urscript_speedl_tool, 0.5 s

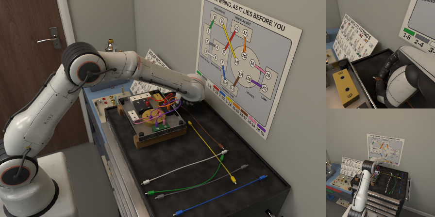R 68 739 1000, -36 90 23, 50 -3 87, 0, tips 25 52 154, 27 79 156, 9 61 97, -14 57 87, -30 57 78. Base. Camera 740, 0 60 80, 100 0 0

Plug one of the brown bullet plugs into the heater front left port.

speedl(in_tool([0.021, 0.002, -0.044, 0.00, 0.00, 0.00]), a=5)
rq_move(255)
set_thumb([-0.001, -0.003, 0.002])
set_index([0.000, 0.000, 0.002])
set_middle([0.000, 0.003, -0.006])
set_ring([-0.002, 0.004, -0.005])
set_little([-0.002, -0.001, -0.003])
set_base([0.000, 0.000, 0.000])
